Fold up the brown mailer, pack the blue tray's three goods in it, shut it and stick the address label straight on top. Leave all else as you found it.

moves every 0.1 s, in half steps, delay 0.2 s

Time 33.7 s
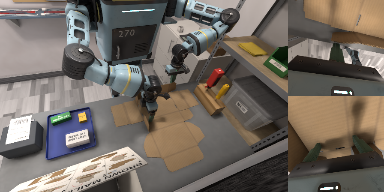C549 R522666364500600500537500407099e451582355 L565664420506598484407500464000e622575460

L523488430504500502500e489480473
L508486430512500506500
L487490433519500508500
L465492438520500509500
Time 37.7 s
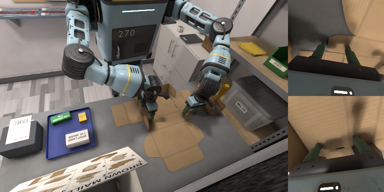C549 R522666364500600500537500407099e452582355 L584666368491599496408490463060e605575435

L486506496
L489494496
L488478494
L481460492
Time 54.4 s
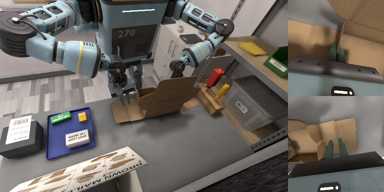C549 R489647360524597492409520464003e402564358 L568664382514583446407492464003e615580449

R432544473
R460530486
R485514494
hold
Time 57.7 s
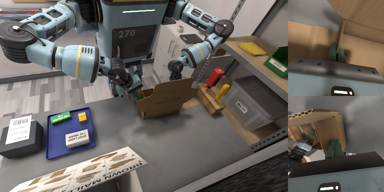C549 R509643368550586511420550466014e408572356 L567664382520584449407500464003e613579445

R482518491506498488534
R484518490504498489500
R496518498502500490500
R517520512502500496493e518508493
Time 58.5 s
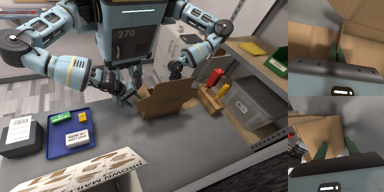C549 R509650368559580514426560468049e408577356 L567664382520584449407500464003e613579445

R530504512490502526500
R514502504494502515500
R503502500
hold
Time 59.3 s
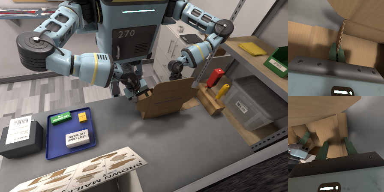C549 R516651371542591506416541466050e424574352 L567664382520584449407500464003e613579445

R505514493474506529492e579478503
R502514493470506524500e575484504
R501516492469506519500e569494506
R501520492467506516500e567500510
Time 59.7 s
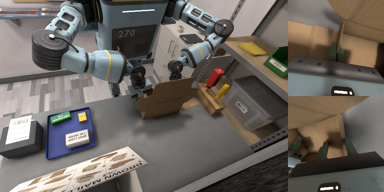C549 R517653370523597488409517463044e439569352 L567664382520583449407500464003e613579445

R500518490466506515492e567502513
R496518488465502518500
R494520489465498520500
R490520488465498523500
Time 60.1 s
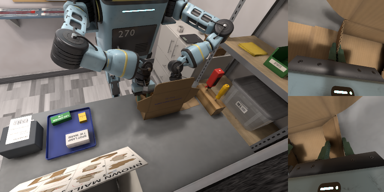C549 R517656368510593464406496465035e453569355 L568664382520584449407500464003e613579445

R487520487469498525500
R491516492481498518500
R492512493492500509490
R487512493498500504490
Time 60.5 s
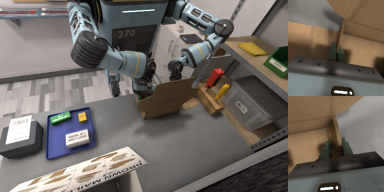C549 R515658366497582443410473467037e466571359 L568664382520584449407500464003e613579445

R481510492500502503490
R484512493501502504490
R487512493500502503490
R493512495505502491490e481500492
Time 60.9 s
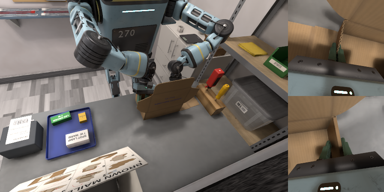C549 R514658365498581442410473466029e464571358 L567664382520584449407500464003e613579445

R497512497511502476490e459502484
R502512499513502469490e444508481
R504508499513502469491e442514482
R503508500508502481493
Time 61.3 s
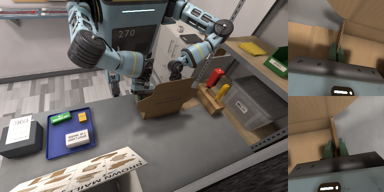C549 R514658365509584446407487465016e456570355 L567664382520584449407500464002e613579445

R502506499503502495495
R502506499501502502495
R502506499500500500495
hold
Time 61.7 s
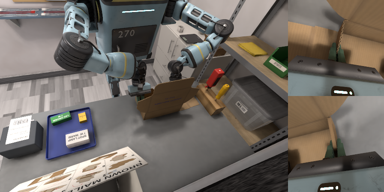C549 R514659365518585450406500465009e451571354 L567664382520584449407500464003e613579445

R500506500
R500506500502502499507
R500510500
R500516500
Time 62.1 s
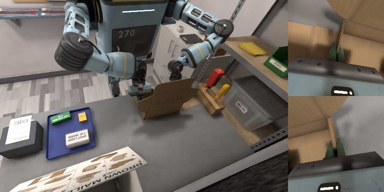C549 R514659365518585450406500465009e451572354 L567664382520584449407500464002e613579445

R500518500
R500520500501500502507
R500520500
hold
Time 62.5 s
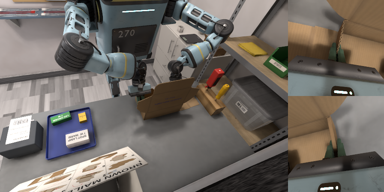C549 R514660365518584450406500465010e451573354 L567664382520584449407500464003e613579445

hold
hold
R500508500502502499490 L499500498497500500521
hold
hold
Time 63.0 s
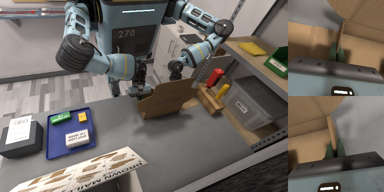C549 R514661365518584450406499465010e451573354 L567664382520584449407500464003e613579445

hold
R500506500 L499488508
R500502500 L493464523e508476509
R500500500 L488440533e511460514
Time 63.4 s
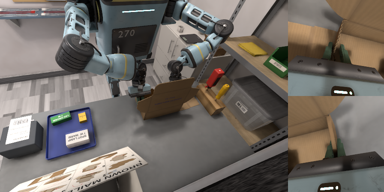C549 R514661365518584450406500465009e451573354 L567664383520583448407500464023e613579445

L486428540e512454518
R487500490502500499500 L486428537e512456518
R463500470503500495500 L488434530e510460515
R444500453505500491500e403502485 L501452514507502505500e512462524
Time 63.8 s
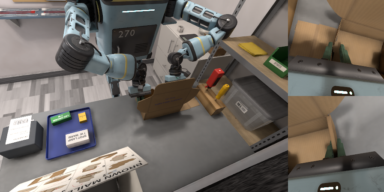C549 R514660365518585450406500466009e450573354 L565651390520583448407499464023e616570449

R438500445504500489500e382510490 L522476492518504513500
R435500445504500489500e373518499 L536490478526504523500
R435500445504500489500e374518509 L543496473527504527500
R436502446502500490500e387506516 L543496473527506527500
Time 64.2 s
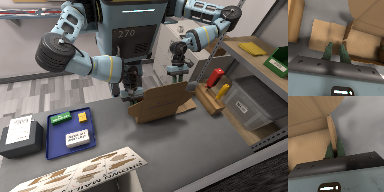C549 R502660355524585452406507466009e427574352 L567642391514588455406497465023e619562455

R443500451502500490500e407498521 L541494475527506527500
R458500464502500493500e433502518 L537502475526506526476
R479502484 L535518477524504524500
R496500495 L525532483519504518500
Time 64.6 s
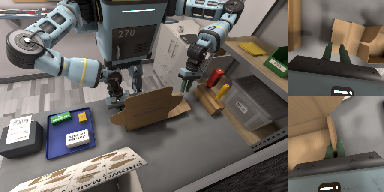C549 R489660345530584454407514466009e407575357 L576641385494596473407485467023e620560458

L510544490510502510500
L497542497
L497522500
L500504500500500500500
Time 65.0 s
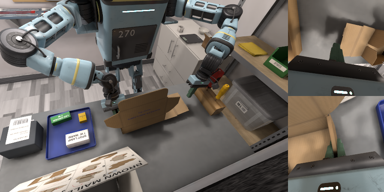C549 R488660343530584455407515466009e406575357 L580649382483597485408479466000e619566455

hold
hold
L496520498
L491536495
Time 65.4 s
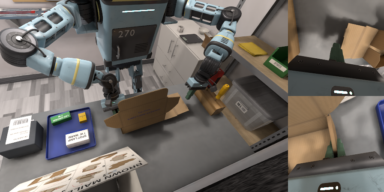C549 R488660344530584455407515466009e406575357 L580650382483597485408479466000e619566455

L488542492
L490536490500502500500
L488524492e491508482
L485508494
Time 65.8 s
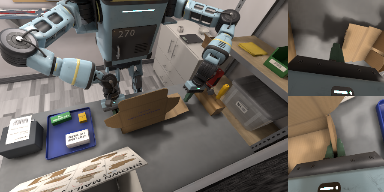C549 R488660344530584455407515466009e406575357 L578657381483597485408479467000e617571451

L489492496
L490482498
L490472498
L487464497
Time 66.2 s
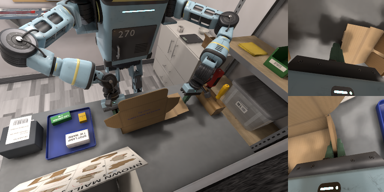C549 R488660343530584455407515466009e406575357 L576658380483597485408479467000e616570449

L482454494
L477450490498500501500
L469446487496500508500e496476498
R504500502498500501500 L460448486494502515500e498482501
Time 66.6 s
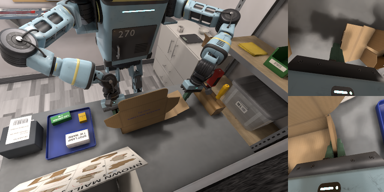C549 R488660343530584455407514466009e406575357 L573649379483597485408479467000e616566449

R504500502498500507500 L455458482494502518500
R504502502496500511500 L451474481494502521500
R504500502494500512500 L443482477492502519500
R504500502494500512500 L437488476494502515500
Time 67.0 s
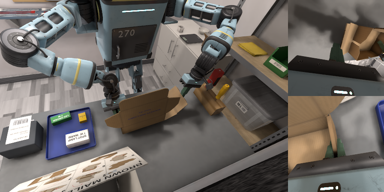C549 R488661344527584454407511466009e409575356 L565639375473595481410468469000e616564449

R504500502496500511500 L433494474e475500463
R503500500498500507500 L432502473498500504500e469500455
R503500500500500503500 L443522477494500512500e480522472
L459542484491502520540
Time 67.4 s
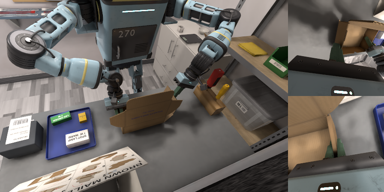C549 R489661344519585450406500466009e414575354 L551637370465591479413459471000e611565442

L488538494492502519540
L510526502494502515540
L517518505494502512540
L517518505494500512540
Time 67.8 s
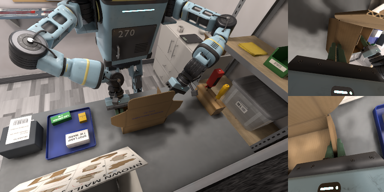C549 R489661344518585450406500465009e415575354 L544644368454585475419448474020e612574443

L518518506496500511529
L514518504496500511506
L492518499
L468520495500500500488
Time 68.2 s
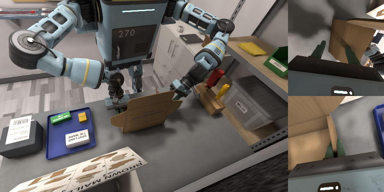C549 R489661344519585450406500465009e415574354 L548648369447580472423441476069e615581448

L454514488505500491500
L450514486509500480500e460466437
L453508484511498473500e449450428
L460506486512498470500
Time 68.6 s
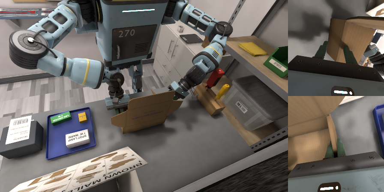C549 R489661344518585450406499465009e414574354 L543651367448581473422442475049e610579441

L480504491508498478500
hold
hold
L502506499499498483497
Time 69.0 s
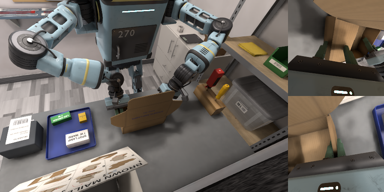C549 R489661344518585450406500465009e415575354 L536651365462590478414457471050e603573432

L499512496499496467500
L499514493500496462500
L501514492500494462495
L505514493495494463500
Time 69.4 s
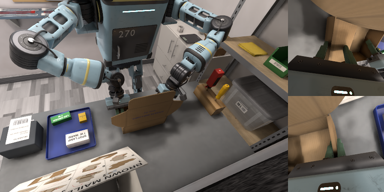C549 R489661344518585450406500466009e415575354 L537652365476594477410470470048e596567427

L504516492490494465500
L505520493487494464500e444480468
L508518494484494464491
L513516494485498463500
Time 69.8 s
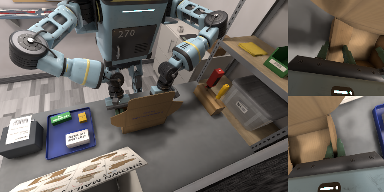C549 R489661344518585450406500466009e415575354 L537655363503596471406493467043e585562420

L513518494487502462500e451516475
L517520496492502458500e456532477
L519520498493502459500e459538481
L512514498496502473500e473528489
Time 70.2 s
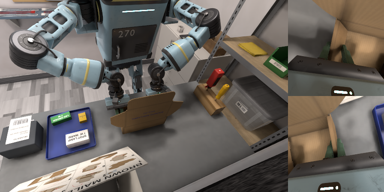C549 R489661344518585450406500466009e415575354 L540658362529588462407515466035e575563415

L511512501500500490490
L514510504502498496490
L519510508502498496490
L518510506502498496490
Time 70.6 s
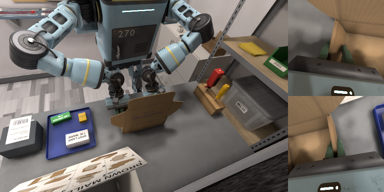C549 R489661344518585450406500466009e415575354 L541658362540582458410527467035e572566414

L517512505502496499490
L510512502498496510490
L506512501493498523490
L500510497488498533490
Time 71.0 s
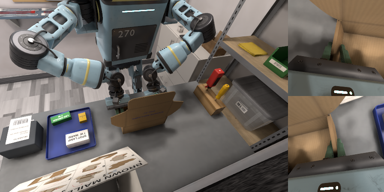C549 R489661344518585450406500466009e415575354 L542658362538582457409525466024e576566415

L497508497488498533491
L499506498494498521493e530508515
L502506499498498507495
L502506499500498500495
